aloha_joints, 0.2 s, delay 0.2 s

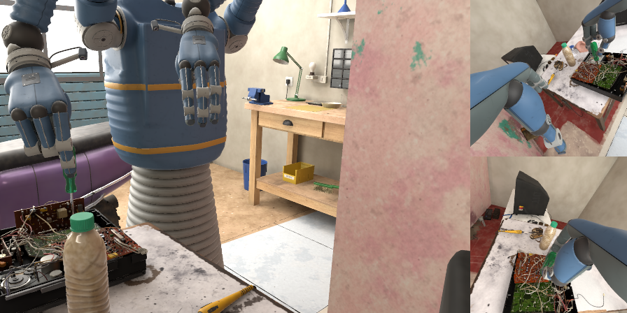R joints 141 13 -44 130 -55 46 48, 506 -575 233, 13 16 -98, 93 -36 6, 6, tips 26 54 197, 30 100 199, 11 71 102, -18 61 94. L joints 133 -8 62 110 80 44 -83, 482 -237 318, -1 0 -100, -86 50 1, 154, tips 26 17 196, 37 -167 198, 7 -168 200, -22 -169 194. Torso joints 335. Camera 1344 -842 464, -72 64 -25, 66 75 2
[2.328, -0.132, 1.089, 1.918, 1.389, 0.762, -1.455, 1.00, 0.026, 0.017, 0.196, 0.037, -0.167, 0.198, 0.007, -0.168, 0.200, -0.022, -0.169, 0.194, 2.464, 0.218, -0.766, 2.268, -0.968, 0.801, 0.843, 0.04, 0.026, 0.054, 0.197, 0.030, 0.100, 0.199, 0.011, 0.071, 0.102, -0.018, 0.061, 0.094, 0.335]

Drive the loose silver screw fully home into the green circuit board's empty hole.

[2.329, -0.133, 1.089, 1.919, 1.385, 0.763, -1.449, 1.00, 0.026, 0.017, 0.196, 0.037, -0.167, 0.198, 0.007, -0.168, 0.200, -0.022, -0.169, 0.194, 2.423, 0.012, -0.683, 2.388, -0.465, 0.671, 0.975, 0.00, 0.028, 0.063, 0.195, 0.031, 0.089, 0.197, 0.011, 0.071, 0.102, -0.018, 0.061, 0.094, 0.335]
